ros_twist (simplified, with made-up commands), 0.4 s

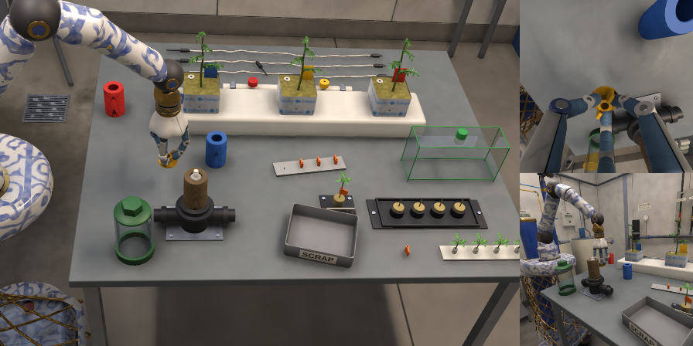R 518 56 113, 0 0 -100, 60 -80 1, 16, tips 0 -17 146, 10 8 148, -16 8 146. Base. Camera 401 -1164 1326, 20 67 -72, 98 -19 9

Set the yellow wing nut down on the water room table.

twist: {linear: {x: -0.004, y: 0.014, z: -0.159}, angular: {x: 0.00, y: 0.00, z: 0.00}}
gripper: {position: 0.001}
thumb: {thumb_x: 0.000, thumb_y: 0.000, thumb_z: 0.000}
index: {index_x: 0.000, index_y: 0.000, index_z: 0.000}
middle: {middle_x: 0.000, middle_y: 0.000, middle_z: 0.000}
cmd_vel: {linear: {x: 0.000, y: 0.000}, angular: {z: 0.000}}
